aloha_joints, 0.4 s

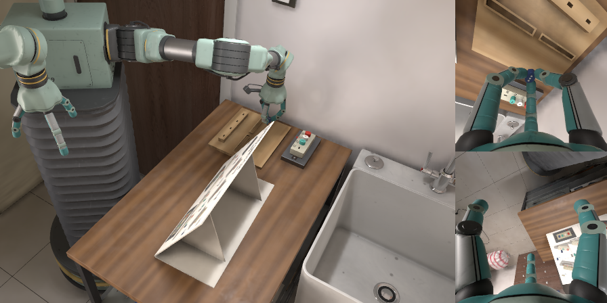R joints 109 10 -77 103 -112 125 143, 383 23 1175, 0 0 -100, 0 100 0, 142, tips 0 -82 147, 71 41 147, -71 41 147. L joints 112 41 100 103 57 75 41, 109 665 961, 0 -1 -100, -93 -37 1, 13, tips 0 14 146, 14 -8 146, -12 -7 146. Torso joints 405. Base. Camera 1175 325 1853, -71 13 -70, 13 99 6
[1.948, 0.722, 1.741, 1.792, 0.992, 1.308, 0.716, 0.09, 0.000, 0.014, 0.146, 0.014, -0.008, 0.146, -0.012, -0.007, 0.146, 1.894, 0.178, -1.351, 1.800, -1.961, 2.187, 2.497, 1.00, 0.000, -0.082, 0.147, 0.071, 0.041, 0.147, -0.071, 0.041, 0.147, 0.405, 0.000, 0.000, 0.000]

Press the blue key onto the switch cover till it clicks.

[1.814, 0.782, 1.798, 1.323, 0.870, 1.473, 1.046, 0.00, 0.000, 0.003, 0.140, -0.002, 0.002, 0.137, 0.003, -0.001, 0.138, 1.894, 0.179, -1.350, 1.802, -1.960, 2.187, 2.498, 1.00, 0.000, -0.082, 0.147, 0.071, 0.041, 0.147, -0.071, 0.041, 0.147, 0.405, 0.000, 0.000, 0.000]
